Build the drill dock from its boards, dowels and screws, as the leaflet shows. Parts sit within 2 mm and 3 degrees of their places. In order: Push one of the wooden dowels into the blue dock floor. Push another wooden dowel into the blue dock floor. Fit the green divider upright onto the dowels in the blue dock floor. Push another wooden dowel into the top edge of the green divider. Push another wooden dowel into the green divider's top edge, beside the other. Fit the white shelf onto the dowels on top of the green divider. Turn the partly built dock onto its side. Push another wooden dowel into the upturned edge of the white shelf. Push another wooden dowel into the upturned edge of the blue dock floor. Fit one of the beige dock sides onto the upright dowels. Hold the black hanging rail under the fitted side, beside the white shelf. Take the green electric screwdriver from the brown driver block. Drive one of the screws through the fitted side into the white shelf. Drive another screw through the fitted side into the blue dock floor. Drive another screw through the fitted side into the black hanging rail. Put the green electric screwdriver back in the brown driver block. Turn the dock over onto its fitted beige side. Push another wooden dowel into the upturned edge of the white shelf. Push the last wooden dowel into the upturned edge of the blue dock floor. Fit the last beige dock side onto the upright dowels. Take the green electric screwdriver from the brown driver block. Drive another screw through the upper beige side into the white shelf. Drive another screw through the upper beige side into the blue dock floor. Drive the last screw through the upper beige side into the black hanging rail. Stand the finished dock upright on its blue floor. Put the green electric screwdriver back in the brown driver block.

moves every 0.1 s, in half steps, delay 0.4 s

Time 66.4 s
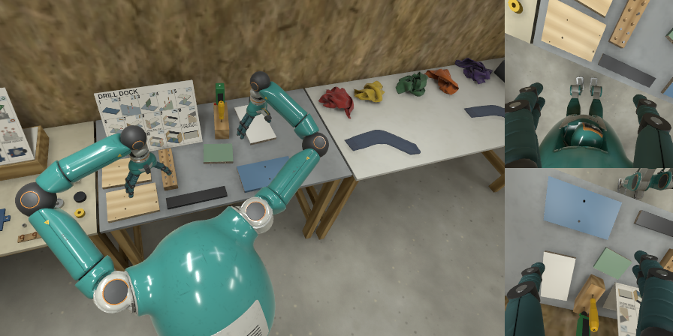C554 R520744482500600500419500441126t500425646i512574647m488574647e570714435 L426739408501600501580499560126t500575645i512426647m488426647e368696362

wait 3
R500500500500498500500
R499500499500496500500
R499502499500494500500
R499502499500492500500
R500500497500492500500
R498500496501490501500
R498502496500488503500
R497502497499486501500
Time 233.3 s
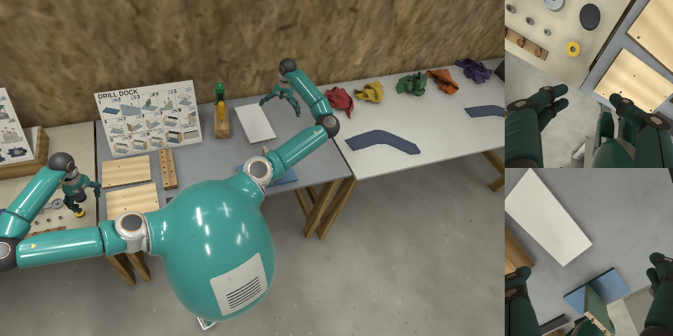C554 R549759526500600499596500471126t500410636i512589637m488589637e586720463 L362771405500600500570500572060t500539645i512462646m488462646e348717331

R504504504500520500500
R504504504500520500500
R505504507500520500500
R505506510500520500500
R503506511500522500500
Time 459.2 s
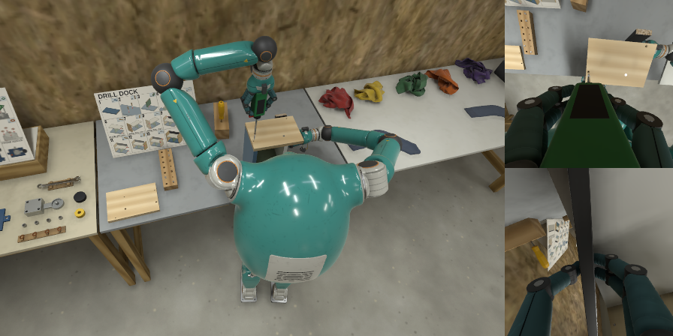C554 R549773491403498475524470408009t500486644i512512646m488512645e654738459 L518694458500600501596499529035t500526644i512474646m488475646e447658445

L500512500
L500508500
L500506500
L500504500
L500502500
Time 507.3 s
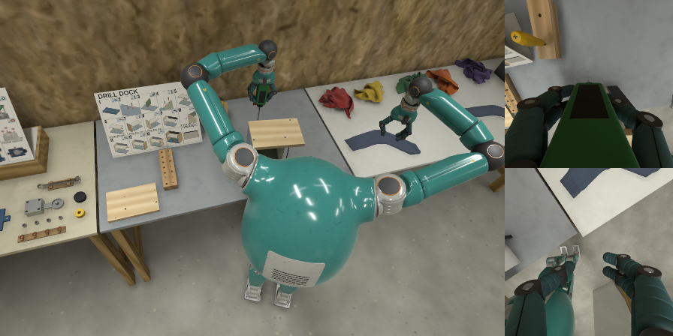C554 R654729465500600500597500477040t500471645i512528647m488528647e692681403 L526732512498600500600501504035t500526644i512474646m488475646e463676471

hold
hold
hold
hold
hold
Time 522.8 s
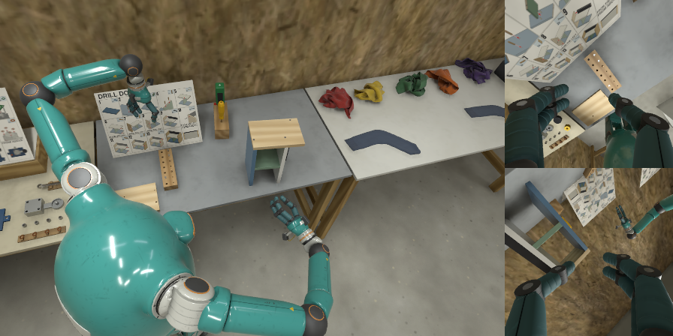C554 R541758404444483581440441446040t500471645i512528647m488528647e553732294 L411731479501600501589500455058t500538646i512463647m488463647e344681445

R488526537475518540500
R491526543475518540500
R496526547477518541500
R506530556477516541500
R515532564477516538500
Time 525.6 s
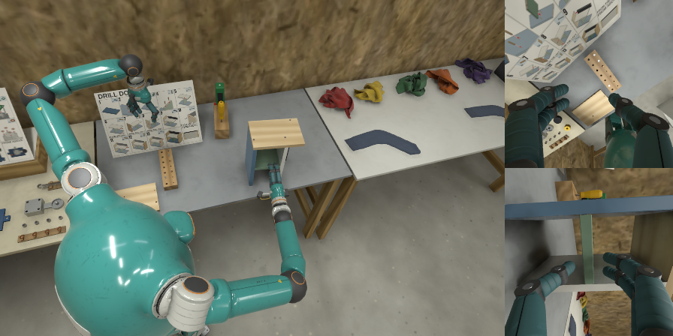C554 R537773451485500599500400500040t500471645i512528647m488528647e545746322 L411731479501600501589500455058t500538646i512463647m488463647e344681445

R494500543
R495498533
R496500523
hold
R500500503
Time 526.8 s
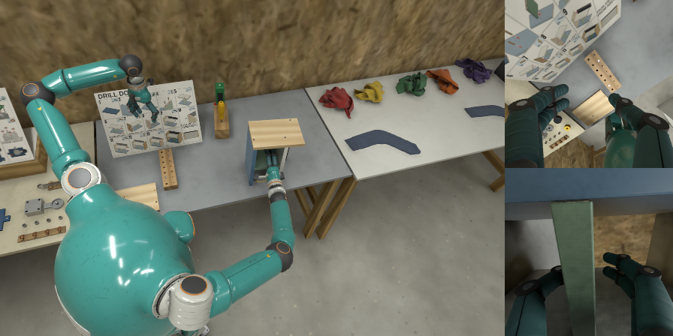C554 R534773470485500599500400500040t500471645i512528647m488528647e536744343 L411731479501600501589500455058t500538646i512463647m488463647e344681445

Ri500494500m500494500
Rt500505500i500494500m500494500
Rt500504500i500494500m500494500
Rt500504501i500494500m500494500
Rt500499500i500494500m500494500
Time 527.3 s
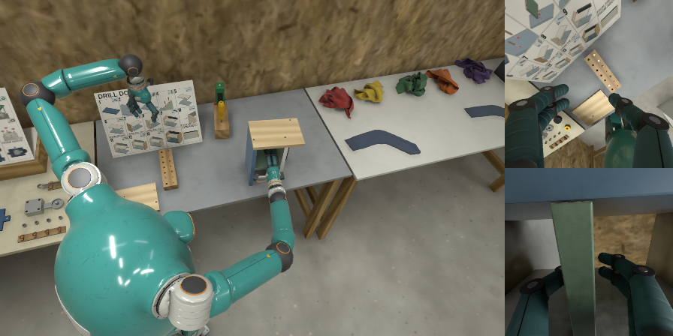C554 R534773470485500599500400500025t500478645i512520647m488521647e536744343 L411731479501600501589500455058t500538646i512463647m488463647e344681445

Rt500499500i500497500m500494500
Rt500510496i500493497m500494497
Rt500528486i500481490m500482490
Rt500541473i500470482m500471482
Rt500543469i500466478m500467479
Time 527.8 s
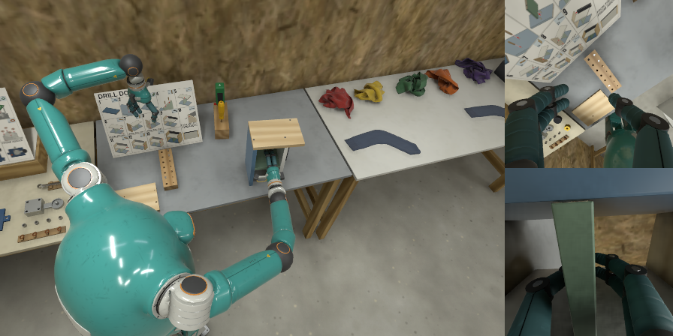C554 R534773470485500599500400500014t500482646i512513647m488513647e536744343 L411731479501600501589500455058t500538646i512463647m488463647e344681445

Ri500466479
Rt500541470
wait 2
R501484499
R501470499500500497500
R500454500504498487500
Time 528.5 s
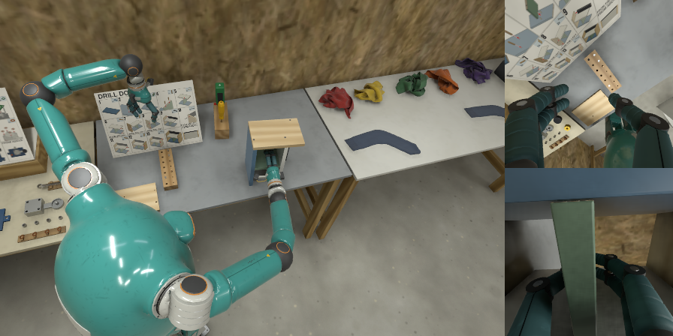C554 R534773470485500599500400500009t500485644i512511646m488511646e536744344 L411731480501600501589500455058t500538646i512463647m488463647e344681445

R497440500507498474500
R494446500509498463500m500469481
R496466499509496457500
R496478499507496456500
R499482499509498457500
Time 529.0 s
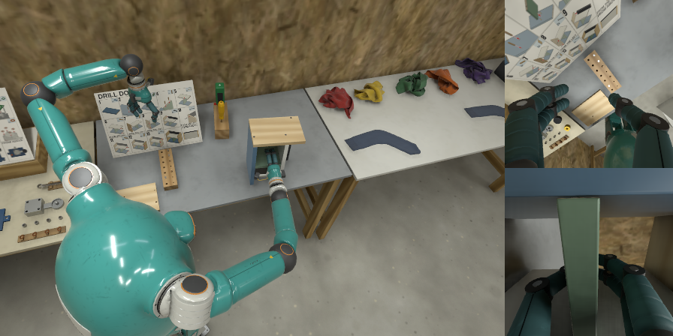C554 R535768470484501599493400500009t500484645i512510646m488509645e538742342 L411731480501600501589500455058t500538646i512463647m488463647e344681445

R497486497509498457500
R497490497509498457500
R497494497509498457500
R499496499509498460500
R499496499509498460500
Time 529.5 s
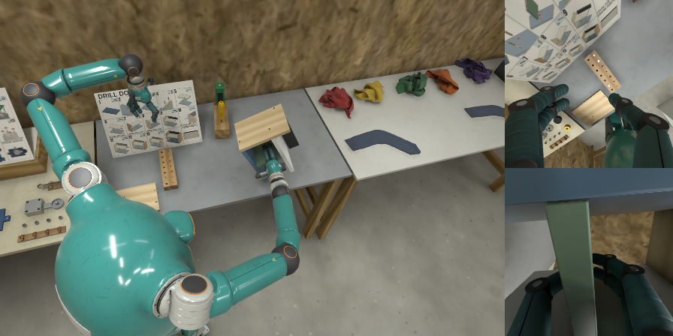C554 R534761470483500598454411492009t500484645i512510646m488510646e540740340 L411731480501600501589500455058t500538646i512463647m488463647e344681445

R499496499509498460500i500469480
R497496497509498460500
R497498497509498460500
R497496497509498460500e501496501
R497494497509498460500
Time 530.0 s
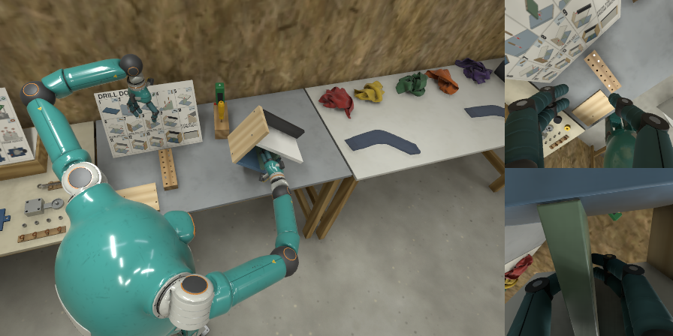C554 R534761470481500598423439485009t500484645i512509646m488511646e540742339 L411731480501600501589500455058t500538646i512463647m488463647e344681445

R499494499509498460500m500466479
R499498499509498460500
R499496499509498460500
R499492499509498460500
R497494497509498460500
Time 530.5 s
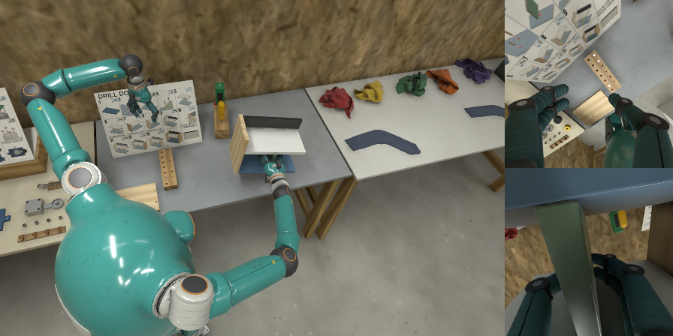C554 R533761469480500598405476480009t500485644i512509646m488512646e539743339 L411731480501600501589500455058t500538646i512463647m488463647e344681445

R497496497511498461500
R499494499511498461500
R499494499509498460500t500540472i500468480m500465478
R499490499511498461500
R497490497511498461500
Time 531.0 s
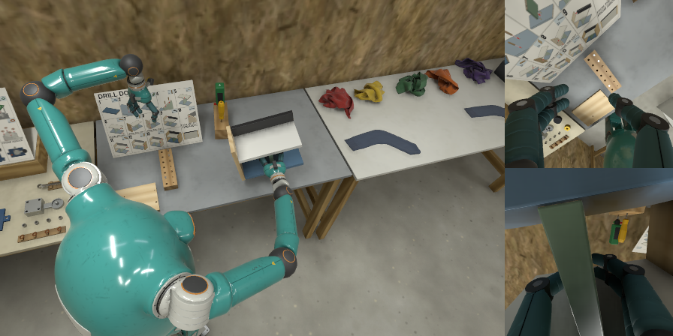C554 R533761469478500598404518478009t500485644i512510646m488512646e539744339 L411731480501600501589500455058t500538646i512463647m488463647e344681445

R497486497511498461500
R499482499511498464500
R499484499510498468500t500538473i500466479m500463477
R499488499507498474500
R499488499506498481500
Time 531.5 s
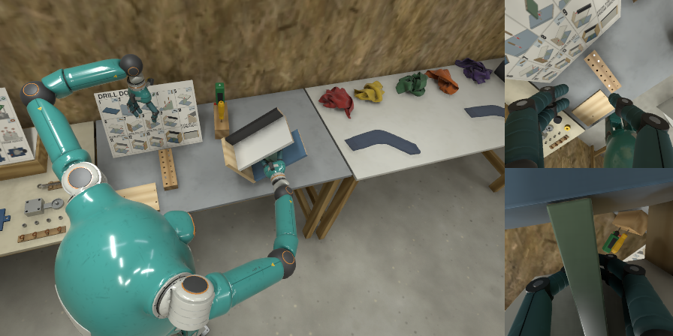C554 R532761469476500597420556480009t500486644i512511646m488513646e538745339 L411731480501600501589500455058t500538646i512463647m488463647e344681445

R500488497506500484500
R499490499505500483500
R499492499505498483500
R499490499506498481500t500537475i500464478m500462476
R499492499506500481500
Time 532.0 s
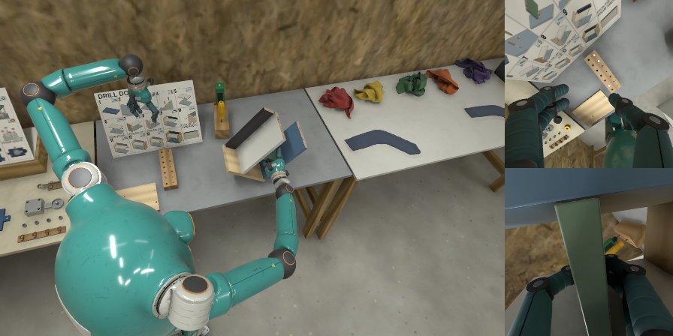C554 R532758469474499597438577484009t500487643i512512646m488514647e538745339 L411731480501600501589500455058t500538646i512463647m488463647e344681445

R499496499506500484500
R499496499506500484500
R499498499506498481500
R497498497506498481500
R497502497507498477500
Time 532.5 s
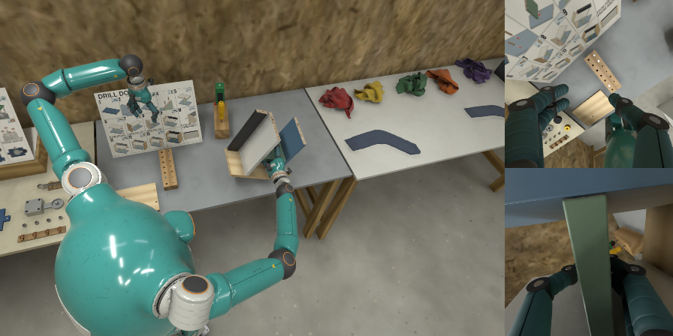C554 R532758469474500596454588488008t500487643i512512647m488514647e538746338 L411731480501600501589500455058t500538646i512463647m488463647e344681445

R496504499508498473500
R497508500511500467500t500536476i500463477
R499516499511498464500
R498526496510498471500
R497532497507500480500
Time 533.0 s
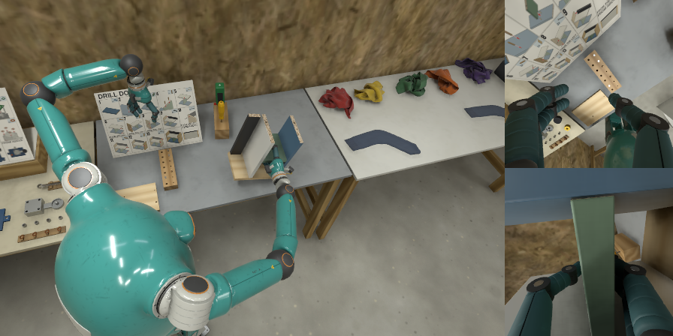C554 R532759468472500596474596493008t500488643i512513647m488514647e537747338 L411731480501600501589500455058t500538646i512463647m488463647e344681445

R497528500
R497518500i500462475m500461475
R499508499
hold
hold
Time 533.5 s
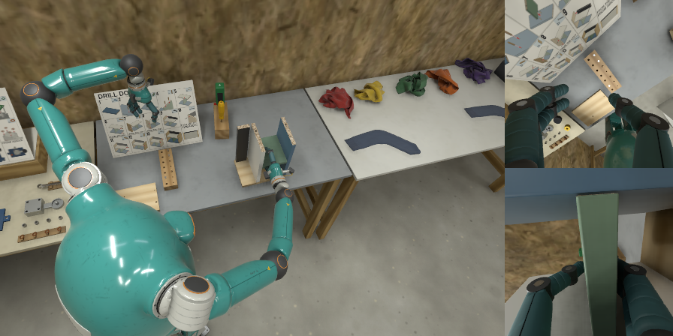C554 R532767468472500596500600500008t500488643i512513647m488514647e533753340 L411731480501600501589500455058t500538646i512463647m488463647e344681445

R501498496501500499500
hold
R500498497
hold
R500502497
R501504496
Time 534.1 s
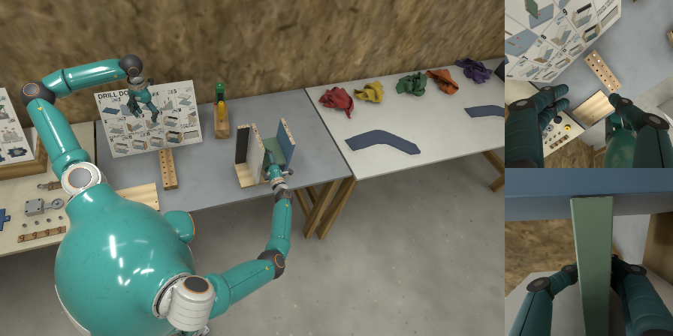C554 R531769468472500596500600500009t500487644i512513647m488513646e531754341 L411731480501600501589500455058t500538646i512463647m488463647e344681445

R501504496
hold
hold
hold
hold
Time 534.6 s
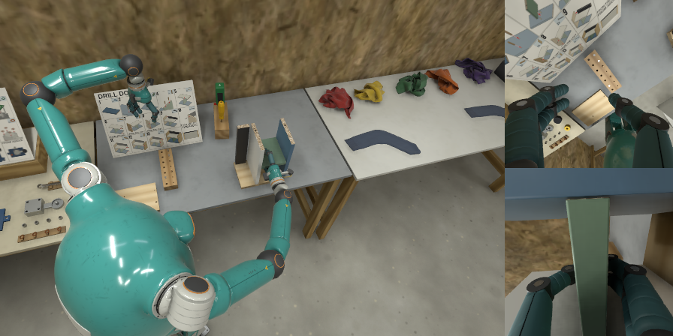C554 R531769469472499596500600501009t500486644i512512647m488512646e531754341 L411731480501600501589500455058t500538646i512463647m488463647e344681445

R500494500
R500494500501500501500
R500494497501500501500
hold
R499494499
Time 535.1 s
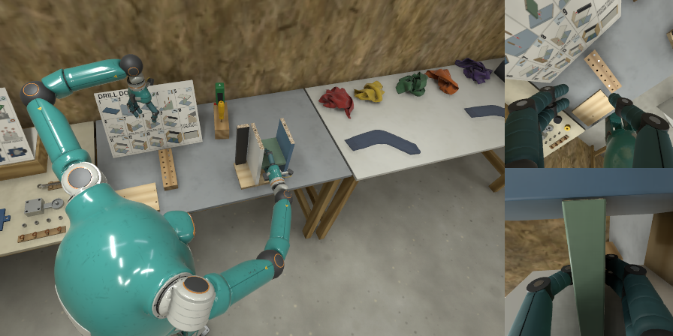C554 R531770469472499596500600500009t500486644i512512647m488512646e530754341 L411732480501600500589500455058t500538646i512463647m488463647e344681445

R500496500501500501500
hold
hold
hold
R499498499500500500500t500529483i500470483m500471483
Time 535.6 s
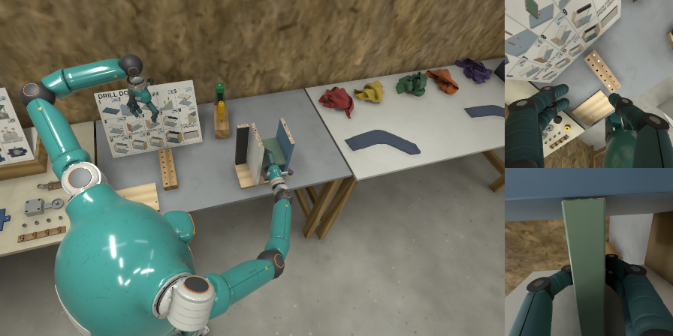C554 R531770469472500596499600500009t500486644i512512647m488512646e531754341 L411731480501600501589500455058t500538646i512463647m488463647e344681445

Rt500511496i500489496m500489496
R500498497t500499500i500501500m500501500
R500498497t500498500i500502500m500502500
Rt500497500i500502500m500502500
Rt500495500i500501499m500501499
Rt500489501i500510499m500509499
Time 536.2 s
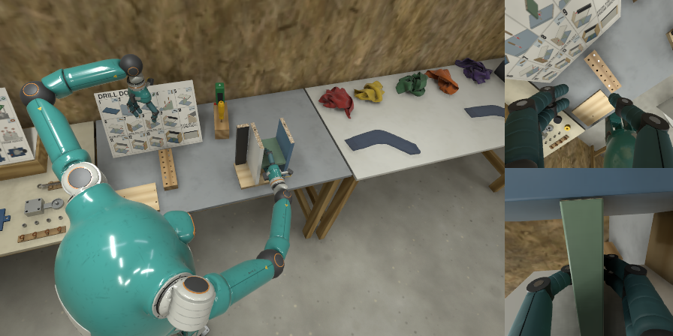C554 R531770469472500596499600500010t500486644i512513647m488514647e530754341 L411731480501600501589500455058t500538646i512463647m488463647e344681445

Rt500491501i500511499m500510499
Ri500509499
Rt500497500i500503500m500503500
Rt500498500i500499500
Rm500499500
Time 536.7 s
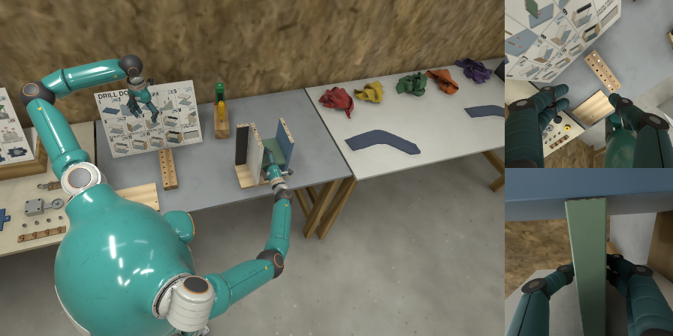C554 R531769469472499596499600500026t500478645i512522647m488521647e530754341 L411731480501600501589500455058t500538646i512463647m488463647e344681445

hold
hold
hold
R500498500501500499500
hold
R500498500500498497500
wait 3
